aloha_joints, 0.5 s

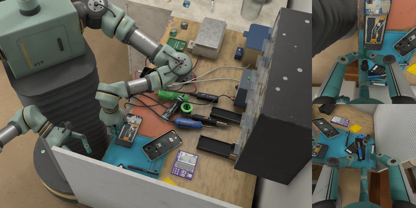R joints 78 31 -127 142 15 -94 -130, 411 -30 142, 71 50 -50, 49 -86 -15, 36, tips 0 -26 146, 23 13 147, -22 12 146. L joints 68 36 -88 133 107 -116 30, 332 127 95, 0 0 -100, 27 96 0, 6, tips 0 14 146, 9 -5 146, -8 -3 146. Torso joints 377. Base. Camera 1015 -79 1259, -50 29 -82, 48 87 1
[1.184, 0.623, -1.540, 2.328, 1.874, -2.019, 0.516, 0.04, 0.000, 0.014, 0.146, 0.009, -0.005, 0.146, -0.008, -0.003, 0.146, 1.359, 0.542, -2.210, 2.481, 0.259, -1.641, -2.276, 0.25, 0.000, -0.026, 0.146, 0.023, 0.013, 0.147, -0.022, 0.012, 0.146, 0.377, 0.000, 0.000, 0.000]

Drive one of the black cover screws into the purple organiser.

[1.271, 0.627, -1.649, 2.306, 1.822, -1.885, 1.741, 0.24, 0.001, -0.020, 0.122, -0.021, 0.021, 0.115, 0.018, 0.017, 0.122, 1.359, 0.541, -2.210, 2.480, 0.259, -1.640, -2.276, 0.25, 0.000, -0.025, 0.146, 0.022, 0.013, 0.146, -0.022, 0.012, 0.146, 0.377, 0.000, 0.000, 0.000]
